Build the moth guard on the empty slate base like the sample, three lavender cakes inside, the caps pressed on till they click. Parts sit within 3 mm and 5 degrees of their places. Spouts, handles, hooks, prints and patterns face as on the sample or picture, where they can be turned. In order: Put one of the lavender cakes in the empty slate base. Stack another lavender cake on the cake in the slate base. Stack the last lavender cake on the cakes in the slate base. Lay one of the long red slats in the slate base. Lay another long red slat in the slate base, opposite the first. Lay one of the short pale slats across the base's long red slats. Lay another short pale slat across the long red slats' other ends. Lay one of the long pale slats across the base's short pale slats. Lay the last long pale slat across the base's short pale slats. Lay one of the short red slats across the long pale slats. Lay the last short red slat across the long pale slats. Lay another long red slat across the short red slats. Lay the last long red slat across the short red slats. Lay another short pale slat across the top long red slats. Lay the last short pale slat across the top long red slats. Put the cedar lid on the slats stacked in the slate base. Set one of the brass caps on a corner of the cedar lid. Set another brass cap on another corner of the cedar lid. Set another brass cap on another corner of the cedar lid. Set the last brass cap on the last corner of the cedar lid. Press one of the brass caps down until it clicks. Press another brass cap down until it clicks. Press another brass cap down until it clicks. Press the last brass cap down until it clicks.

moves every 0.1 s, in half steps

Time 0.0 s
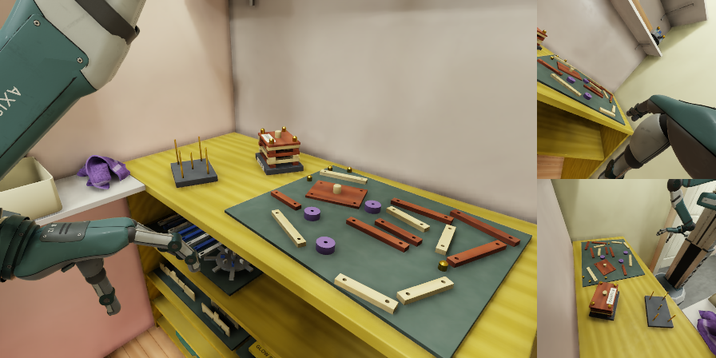C525 R462570327545588515586453521096t515488623i521606624m504606625e475474327

hold
B504500501
B513500503
B526500505
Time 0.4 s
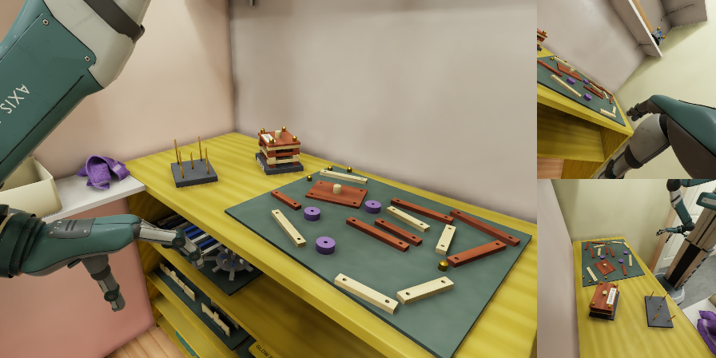C525 R463570329545588516585452521096t515488623i521606624m504606625e477474329

B539500507
B551500510
B558501512
B562501513
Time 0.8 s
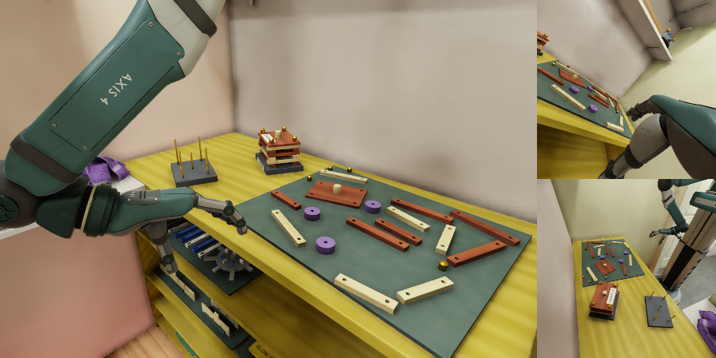C525 R478570350544588517585453524096t515488623i521606624m504606625e489474346

B563501511
B562501511
B558501511
B550500509
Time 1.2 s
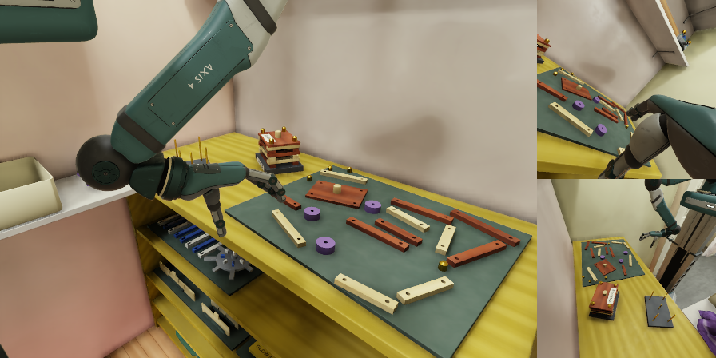C525 R491570370544588518584453526096t515488623i521606624m504606625e504474370

B539500506
B528500505
B514500504
hold
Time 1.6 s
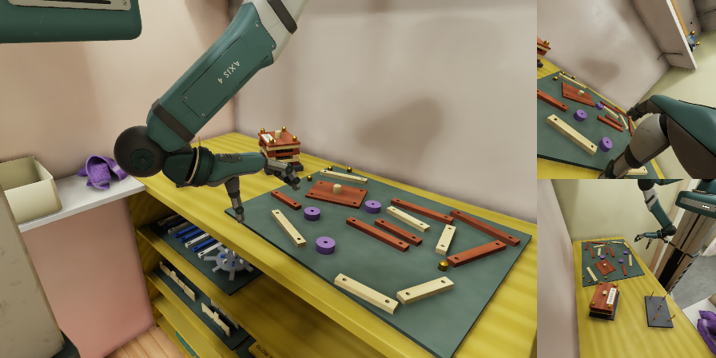C525 R498570381543588519584453528096t515488623i521606624m504606625e511474381

hold
hold
hold
hold
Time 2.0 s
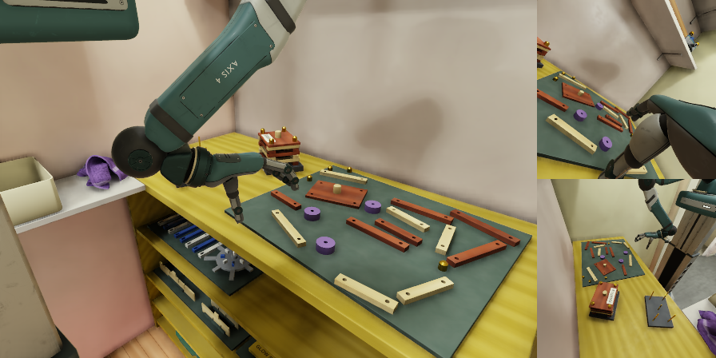C525 R498570381543588519584453528096t515488623i521606624m504606625e511474381

Rm500498500
Ri498500500m500481499
Ri496500500m500456485
Ri495500500m501444462
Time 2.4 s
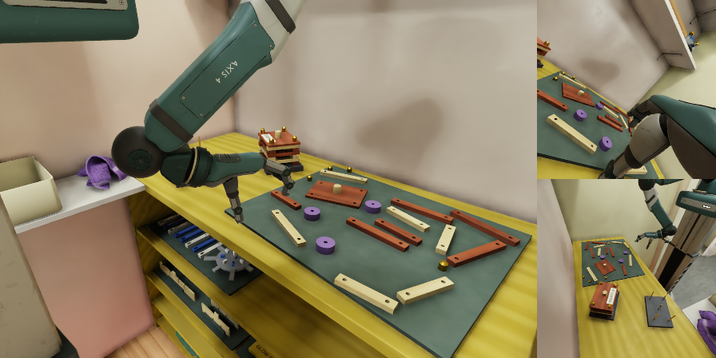C525 R498570381543588519584453528087t515488623i519605624m504575619e511474381

Ri496500500m502457456
Rm502480467
hold
Rm501498493
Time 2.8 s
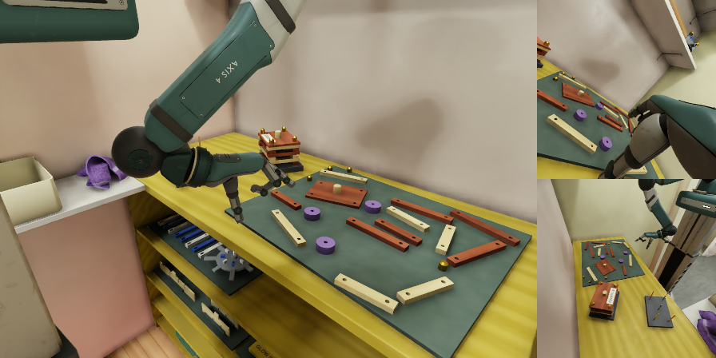C525 R498570381544588519584453528072t515488623i516605624m506544579e511474381

Rt500501501i500498501m500500495
R506504500499500502500t500511501i500483501
R516508502499502508500t500512501i500484501
R535516505498506516500t500513501i500487500
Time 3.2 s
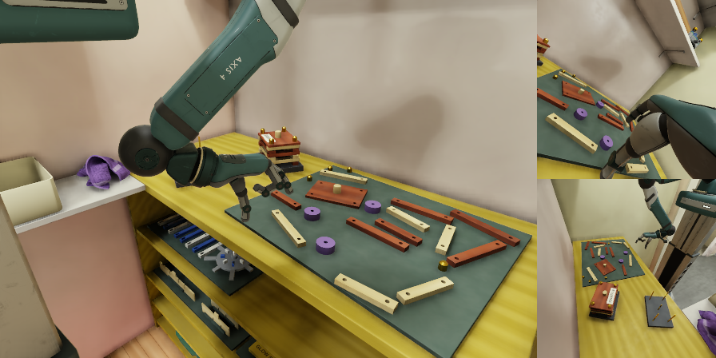C525 R500571381540590518586456527055t515496624i516590625m506544574e511472381

R552528505499508525500t500509501
R564536506497510529500i500494500
R570538508496510533500t500503498
R572536509498510533500t500507499
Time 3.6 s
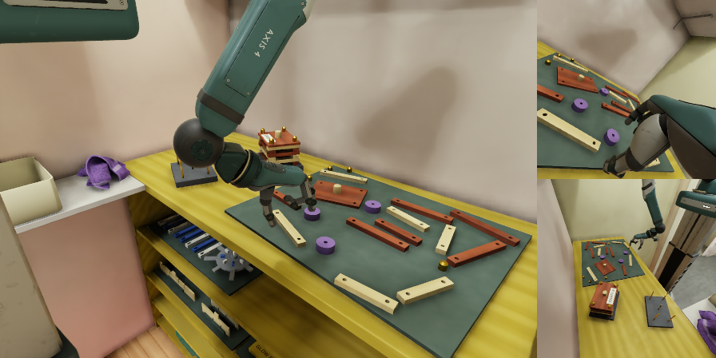C525 R513580383521597514595476521044t515505625i516584625m506544574e514459379

R571536506496510533500t500501500i500496500
R562532505497510529500t500506500i500491500m500500497
R552528505497508525500t500501500i500498500m500499500
R538520502497506518500t500506500i500496500m500500499
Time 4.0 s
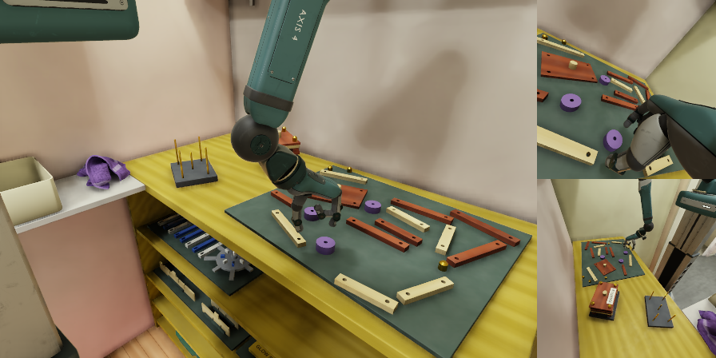C525 R525587385502599511599496516036t515510625i516578625m506543573e515450377

R525512501497504512500t500502500i500505500m500500502
R513506501500502506500t500501500
Rm500500501
hold
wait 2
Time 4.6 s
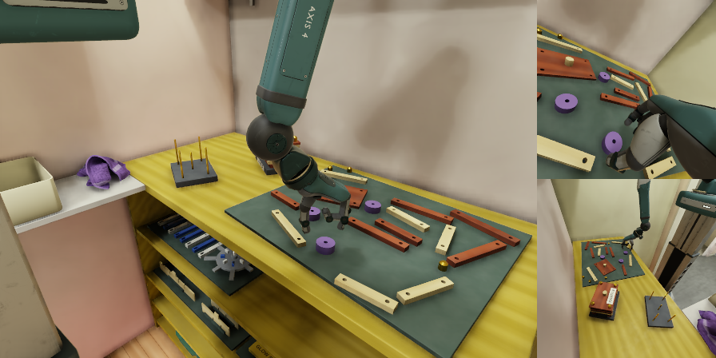C525 R527588385499599511599500514037t515511625i516582625m506544574e515449376

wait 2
Re499500497
hold
R500498500e498496499
Re498496499
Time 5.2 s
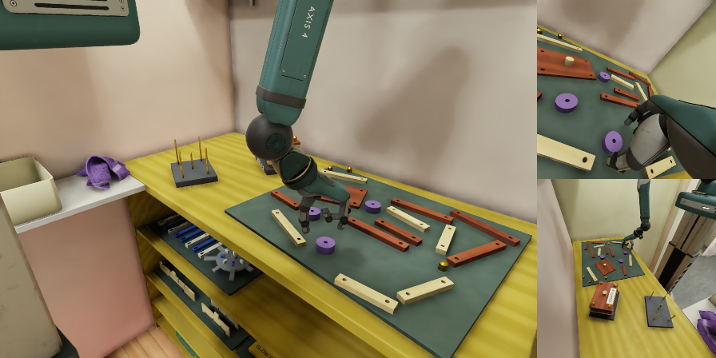C525 R527588385499599511599500514037t515511625i516582625m506544574e515449376

Re496498499
Re496498499
Re494498498
Re494496498
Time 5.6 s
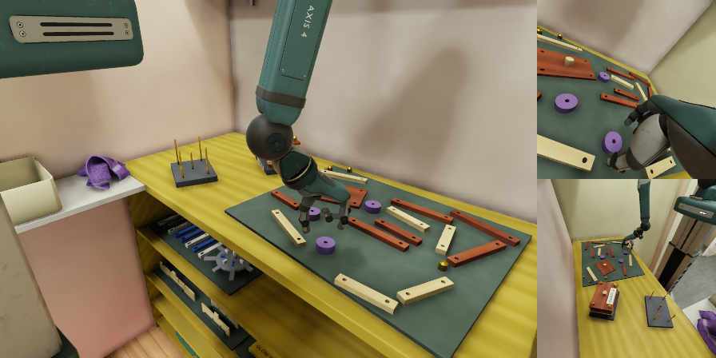C525 R527588385499599511599500514037t515511625i516582625m506544574e514449376

Re493498497
R500498500e491496496
Re489496496
Re486496497
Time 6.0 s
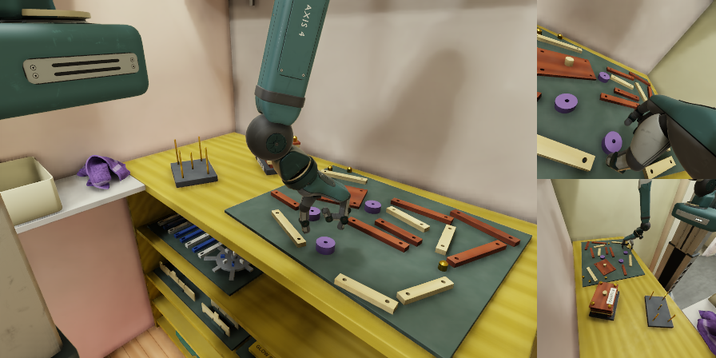C525 R527588385499599511599500514037t515511625i516582625m506544574e512448375

Re486498497
Re484498496
Re483498495
Re481498495
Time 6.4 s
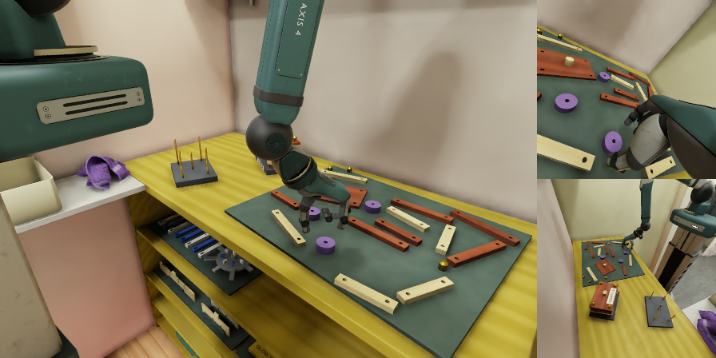C525 R527588385499599511599500514037t515511625i516582625m506543574e509448374

Re479496494
Re477498493
Re477498493
R500500500e477498493
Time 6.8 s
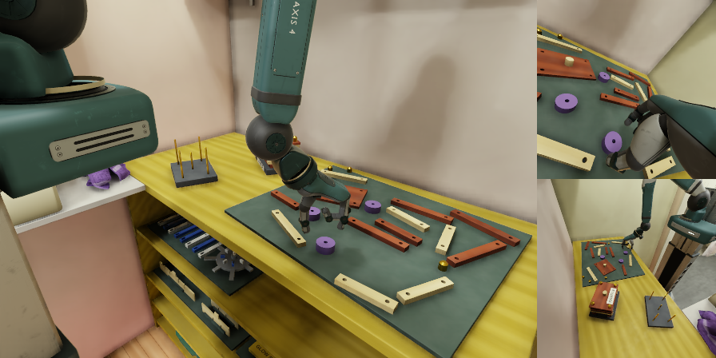C525 R527587385499599511599500514037t515511625i516582625m506543574e504447373

Re477500493
Re479500494
Re481500495
R500502500e484502496
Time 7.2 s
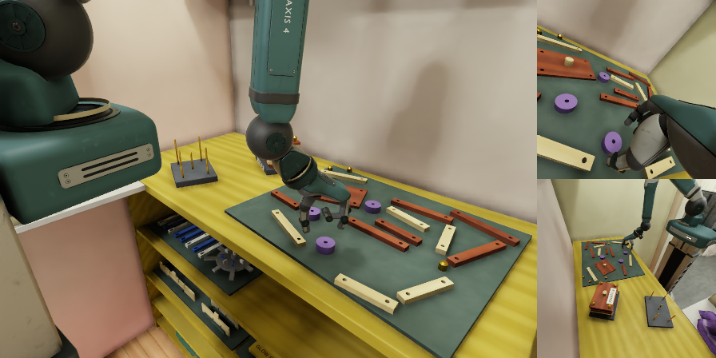C525 R527587385499599511599500514037t515511625i516582625m506543574e499447371

Re487502495
hold
hold
Re494502498
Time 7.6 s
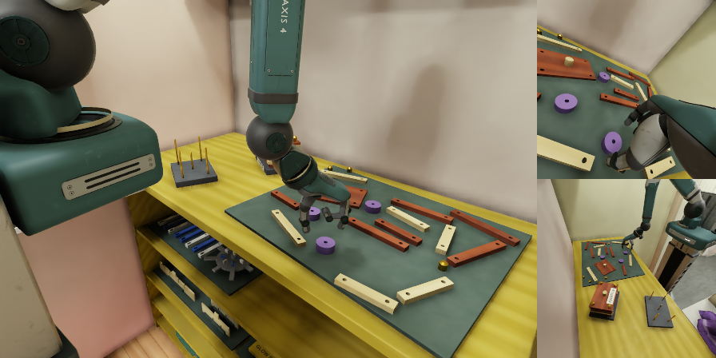C525 R527587385499599511599500514037t515511625i516582625m506543574e498447371

Re493502497
Re493502497
Re493502497
Re493502497
Re492502499
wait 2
R502514501
R506528500499500502500
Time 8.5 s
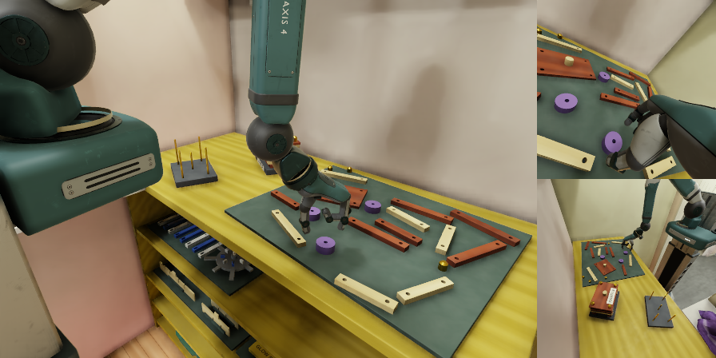C525 R527589385499599511599500514037t515511625i516582625m506543574e499449371

R508538501
R504540500t500505500i500495500
R502532501
R500522500t500505500
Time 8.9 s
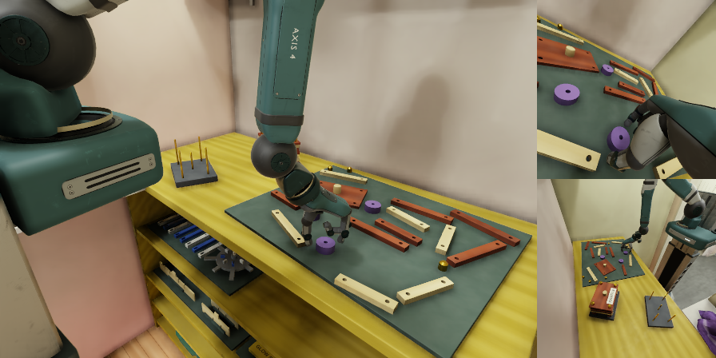C525 R529596385498599510599501514032t515514625i516579625m506543574e503456372

R500512500t500504500i500495500
Rt500504500i500495500
hold
Rt500504500i500496500
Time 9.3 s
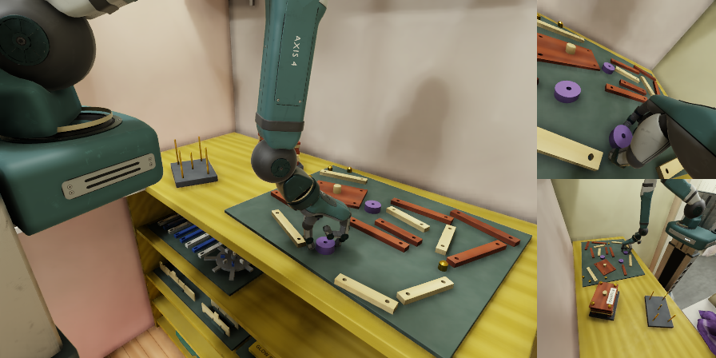C525 R529598385498599510599501514025t515518625i516574625m506543574e504458373

Rt500504500i500496500
Rt500504500i500496500
Rt500501500i500499500
Rt500505499i500496499m500500499
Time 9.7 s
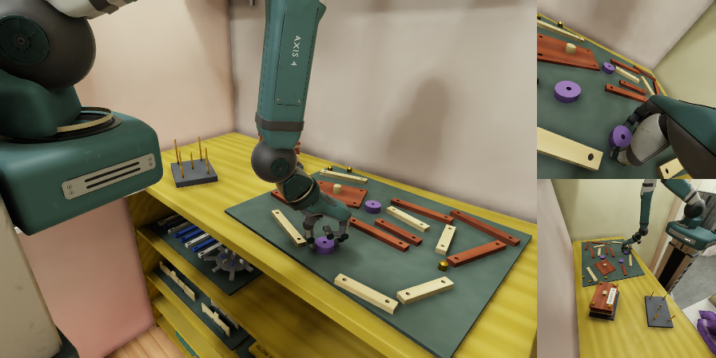C525 R529598385498599510599501514023t515520625i516572626m506543574e504457373

Rt500509498i500492498m500500497
hold
R500498500t500509498i501491498m500500497
R500484500m500500497
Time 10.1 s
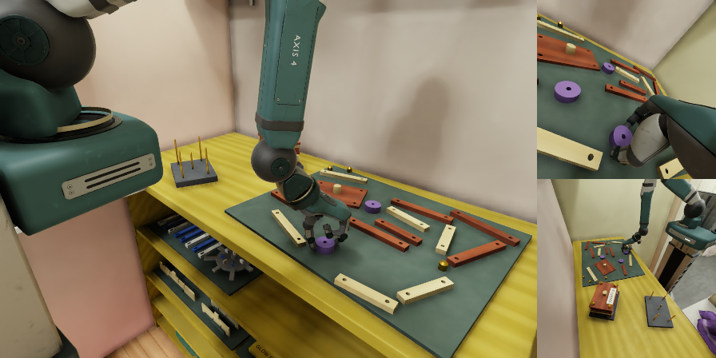C525 R529598385498599510599501514020t515522624i515571625m506543571e504457373

R500468500m500500497
R500452500i501492499m500500497
R500442500
R500452500m500500497
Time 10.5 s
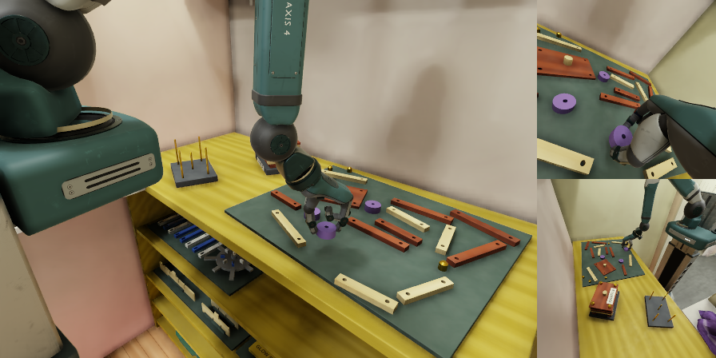C525 R529587385498599510599500514020t515522624i516571625m506544568e498448371

R500470500
R500486500
Rm500500497
hold
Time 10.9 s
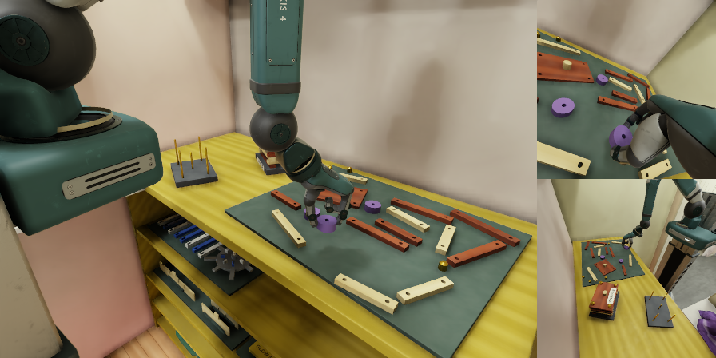C525 R529584385498599510599501514020t515522624i516571625m506544565e495444370

hold
R499498513500496500500m500501499
R495496528500492500500
R488490553500486500500
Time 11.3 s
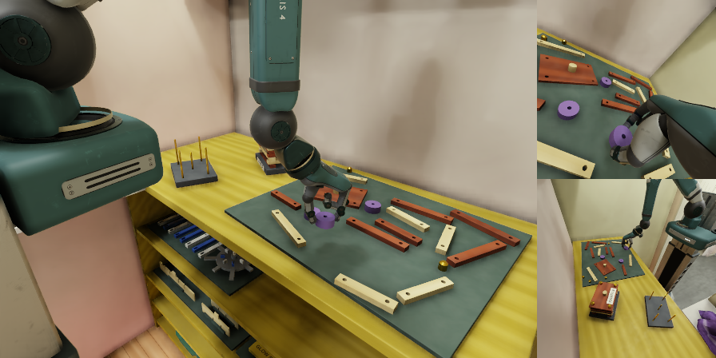C525 R528584389497599510598501518021t515522624i516571625m506544563e494444372

R479486576500478500500
R471482592500474500500
R463480601500472500500
R455480603500470500500
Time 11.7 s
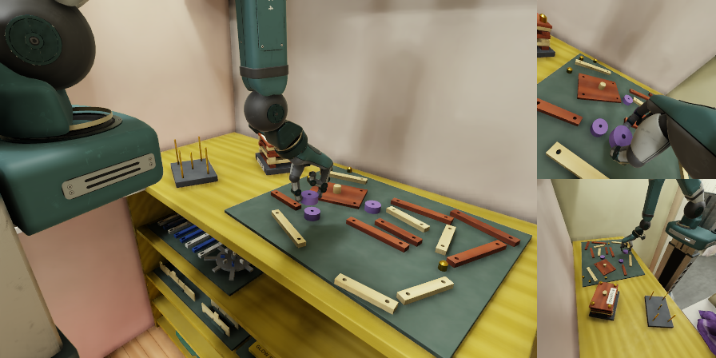C525 R521580408496599509593501537021t515522624i516571625m506545563e488441381

R449480603500470500500
R444480600502470501500
R436482597502470501500
R431480593502470501500
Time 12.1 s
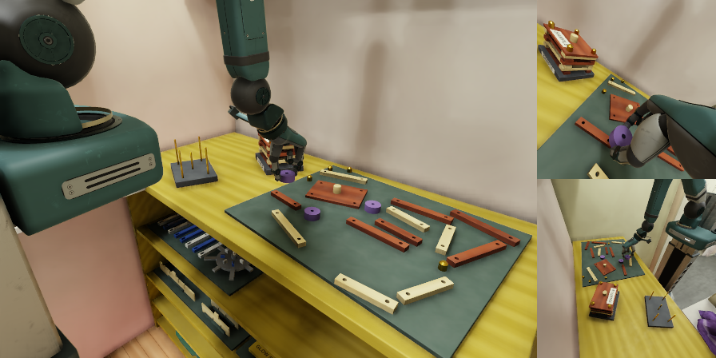C525 R509576428494599508582501557021t515522624i516571625m506545563e478438390

R426480591502470501500
R422480585502470501500
R419482582502470501500
R414482578502472501500
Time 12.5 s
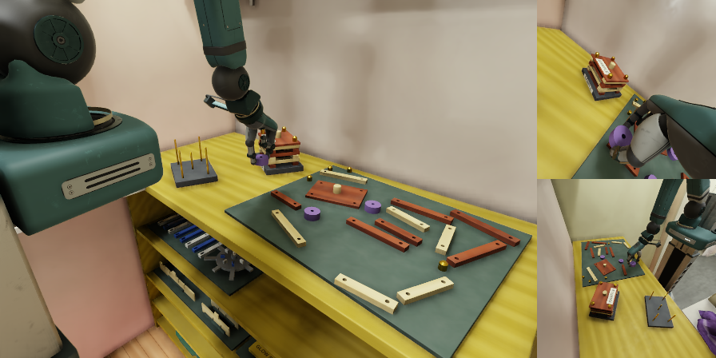C525 R493572444493599507568500573021t515522624i516571625m506545563e467435397

R409480574502472501500
R405480568500472500500
R401482560499472502500
R400484558499472502500
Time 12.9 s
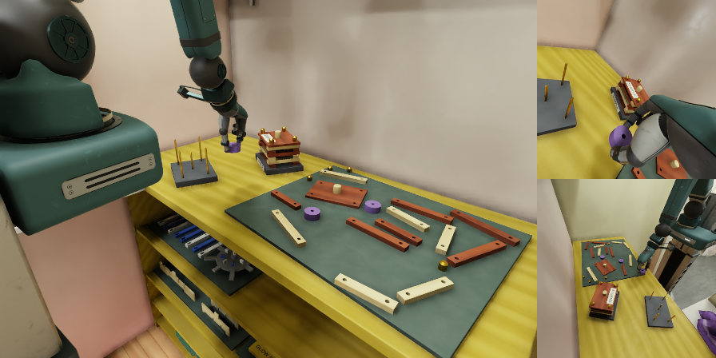C525 R473568457491599505552501586021t515522624i516571625m506545563e455433400

R399484559502472501500
R403490567502474501500
R409498574500474500500
R415506581500476500500
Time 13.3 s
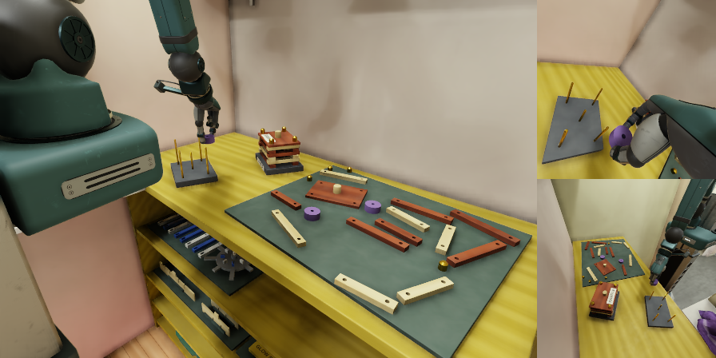C525 R454566471491600503534500594021t515522624i516571625m506545563e446434404

R420510583502480501500
R428518575501484503500
R435528561499486502500
R458542537500490500500
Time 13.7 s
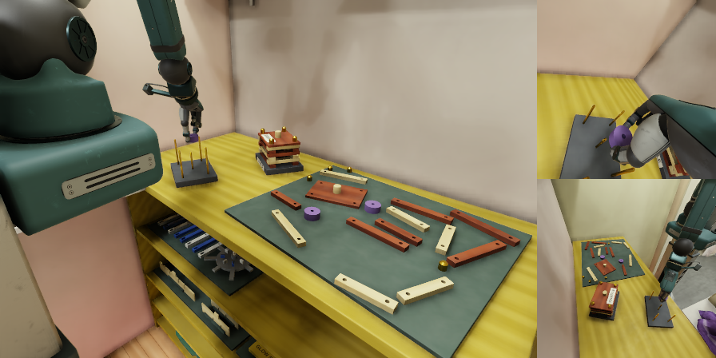C525 R439571485490599501522501597021t515522624i516571625m506545563e439440413

R482550514
R495540502
R498524499
R498512499
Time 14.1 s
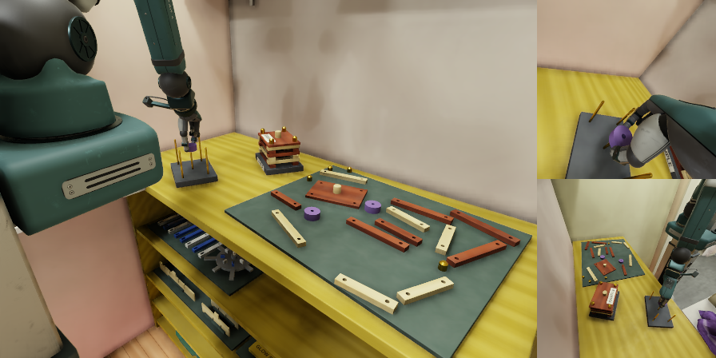C525 R438579486490599502521501598021t515522624i516571625m506545563e438446418

hold
hold
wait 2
R499502502
R499504504
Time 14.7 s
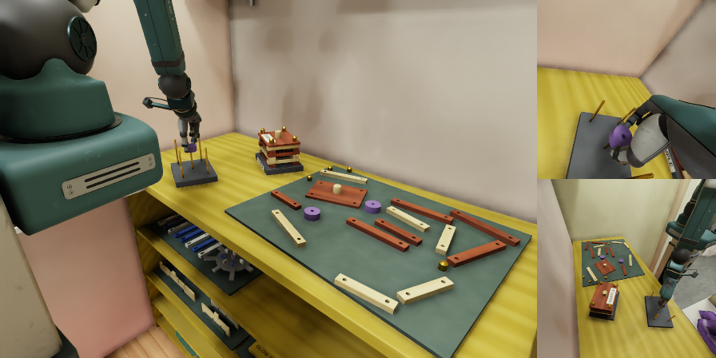C525 R438579486490599502522500598021t515522624i516571625m506545563e438447419

R499508504
R499512504
R499512502
R500510500
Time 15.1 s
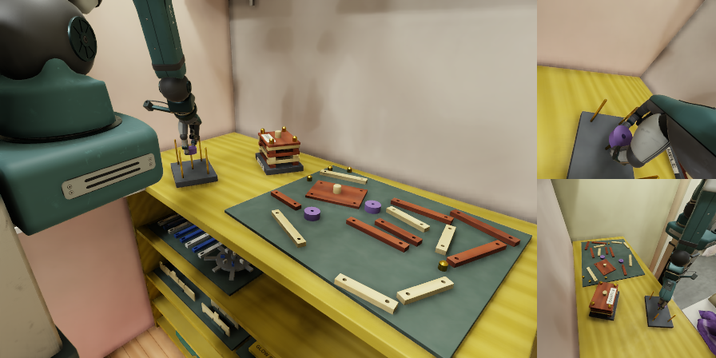C525 R438581487489599502521501598021t515522624i516571625m506545563e438449420

R500506500
R500504500
hold
R500502500
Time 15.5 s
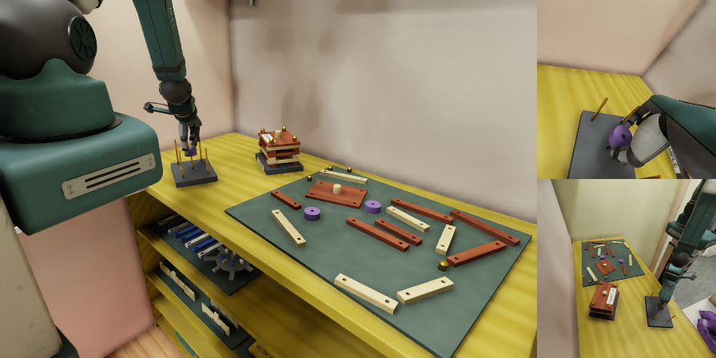C525 R438582487489599502521501598021t515522624i516571625m506545563e438450421

hold
hold
hold
R500510500
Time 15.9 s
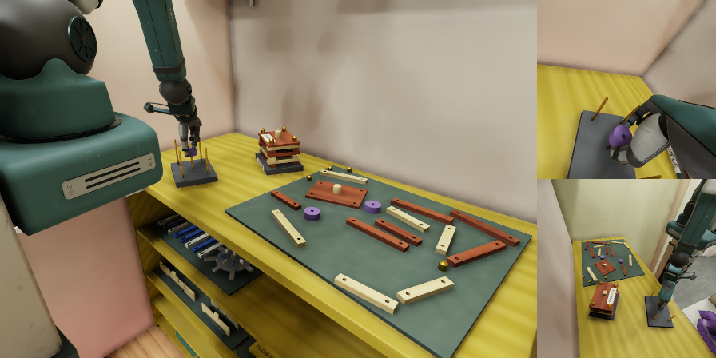C525 R438583487489599502521500598021t515522624i516571625m506545563e438450421

R500520500
R500530500
R501534498
R501536498
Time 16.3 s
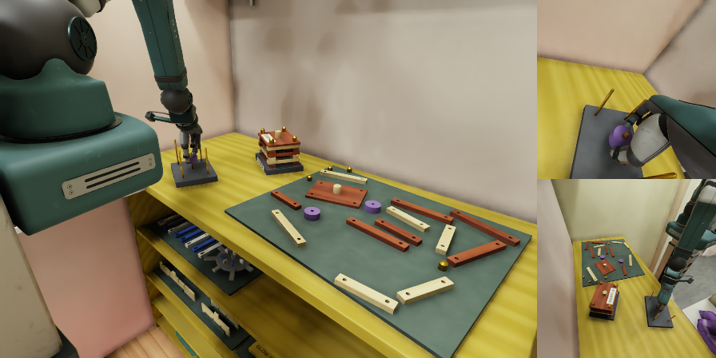C525 R438589487489599502521501598021t515522624i516571625m506545563e438454424

R500534500t501507499i501491498
R500528500
R498520499
R500510500
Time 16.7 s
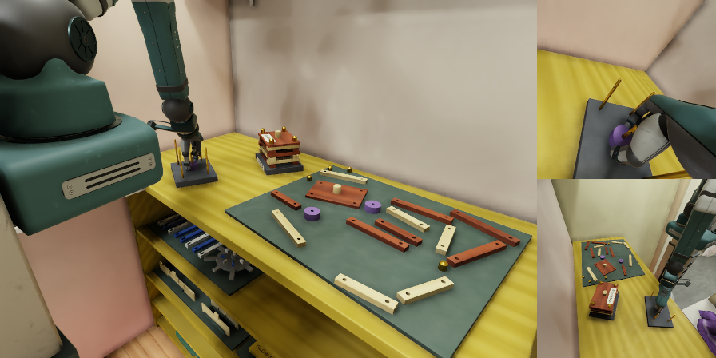C525 R438595487489599502521501598021t516522624i516571625m506545563e439459427

hold
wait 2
Rt500504499i500496499
Rt499500500i500499500
Rt500498500i500502500
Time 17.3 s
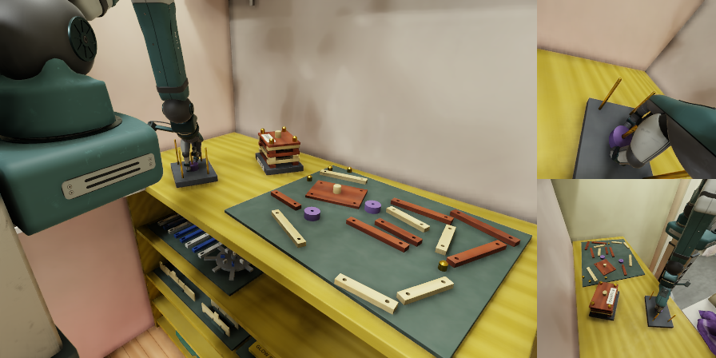C525 R438595487489599502521501598023t515521624i515571625m506545563e439460427

Rt500496500i500504500
Rt500492500i500509500m500499503
Rm500500506
Rt500495500m500500506
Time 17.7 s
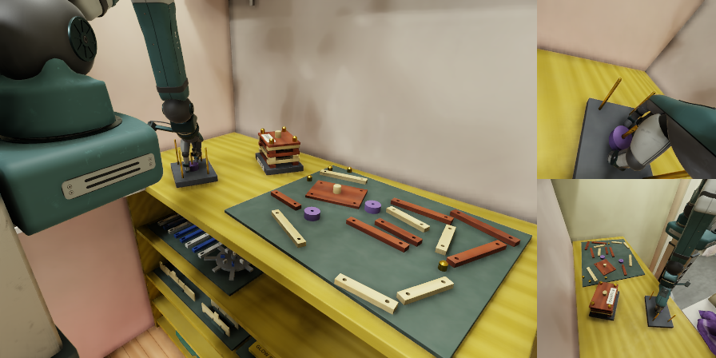C525 R438595487489599502521501598032t515514624i515579625m506544565e439460427

Rm500500506
Rm500500505
Rm500499505
Rm500500503
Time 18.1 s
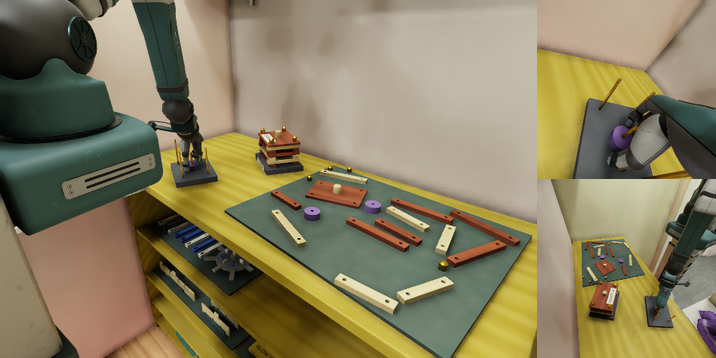C525 R438595487489599502521501598035t515512624i515580625m506544572e439460427

Rt500501500
R500492500
R500476500
R501454498
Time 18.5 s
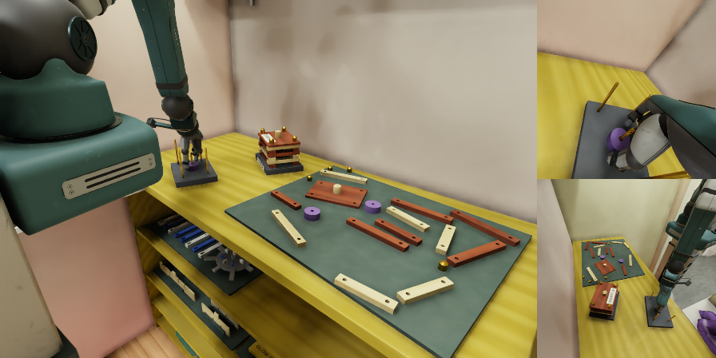C525 R438591487489599502521500598034t515513624i515580625m506544574e439458426

R501432498
R501418498500500500500
R500412500
R507420492
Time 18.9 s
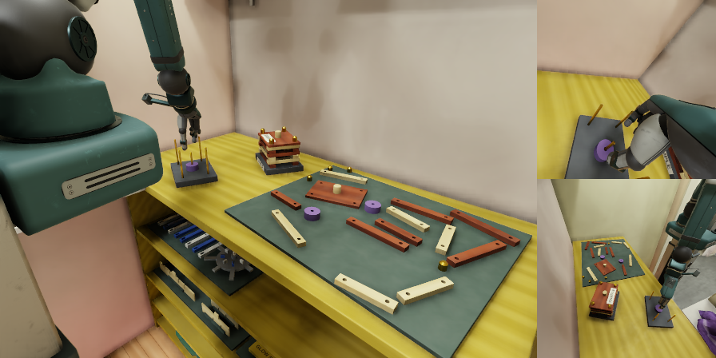C525 R438574487490599502522500598034t515513624i515580625m506544574e438445418

R523434479499502497500
R544456464499506497500t500498500i500502500
R566484446500510496500
R579502436500512496500
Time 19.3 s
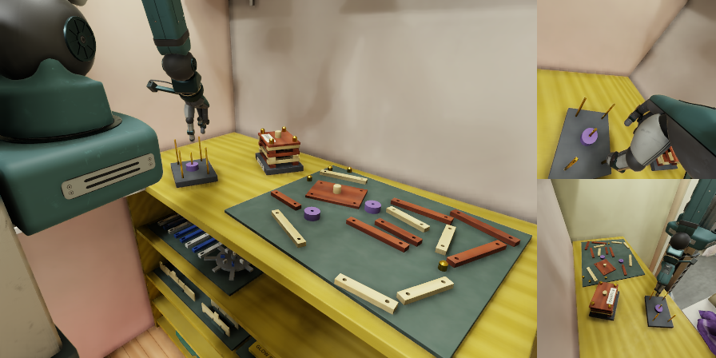C525 R449567478492600503527499596036t515512624i515582625m506544574e441437409

R581508435498514495500
R582512433498514495500
R583516431498514495500
R585518432498514495500
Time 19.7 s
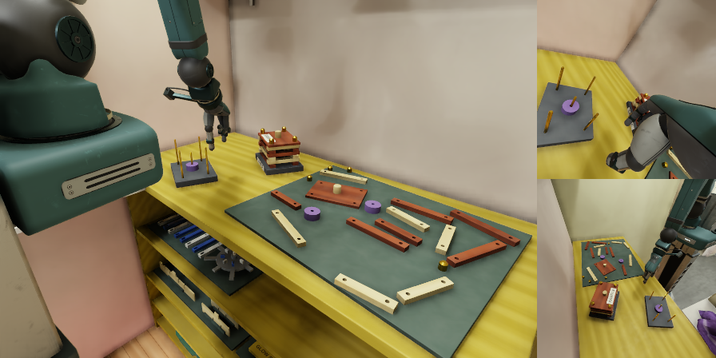C525 R466570464496600502537499593037t515512624i515582625m506544574e450435405

R584522434498516495500
R582526433498516495500
R582530433496518494500
R582530433496518494500
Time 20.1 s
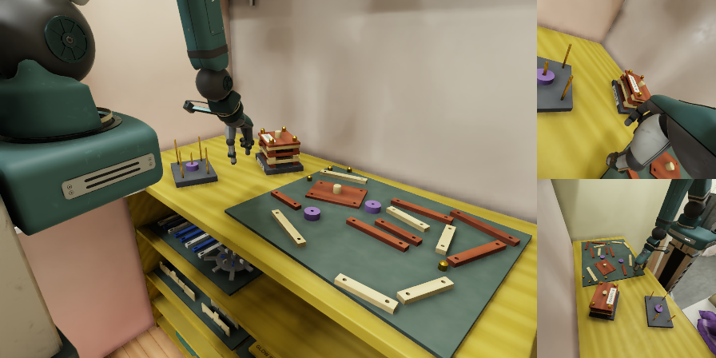C525 R483575451500600500548500587037t515512624i515582625m506544574e460437404

R582528433496518494500
R582528433496518494500
R582528433496518494500
R582528433496520494500
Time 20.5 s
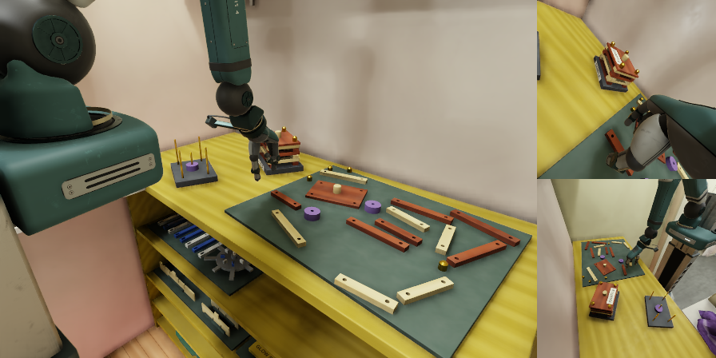C525 R498581439503600498558500581037t515512624i515582625m506544574e472441401

R582528433495520496500
R580528433495518496500
R579528434495518496500
R573524440495516496500
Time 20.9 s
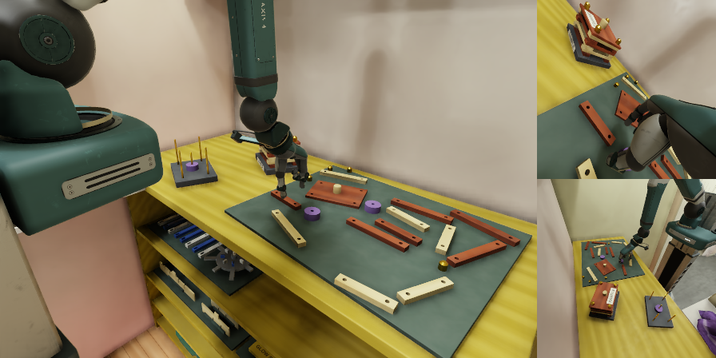C525 R517587425505600494570500571037t515511624i515582625m506544574e484447396

R561520449497512497500
R544516459497510497500
R530510473
R517504485
